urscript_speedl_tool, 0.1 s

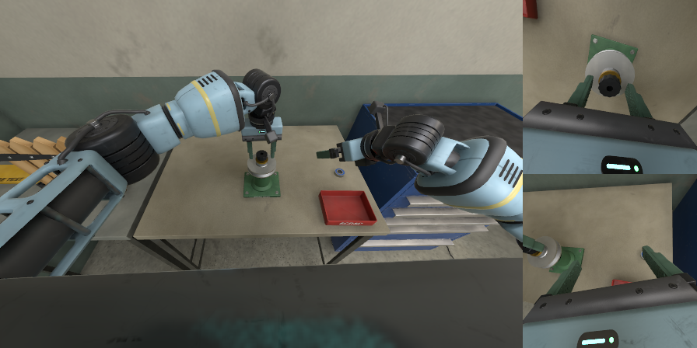R 229 355 390, -22 72 66, 95 0 31, 110. L 1 391 413, 1 100 1, -100 1 -5, 58. Base. Head -2 50. Camera 559, 0 77 64, 100 0 0

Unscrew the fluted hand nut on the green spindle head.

speedl(in_tool([0.000, 0.000, 0.000, 0.00, 0.00, 0.00]), a=5) # right
rq_move(0) # right
speedl(in_tool([0.000, 0.000, 0.000, 0.01, 0.00, 0.58]), a=5) # left
rq_move(199) # left
set_base([0.000, 0.000, 0.00])
set_head([0.00, 0.00])
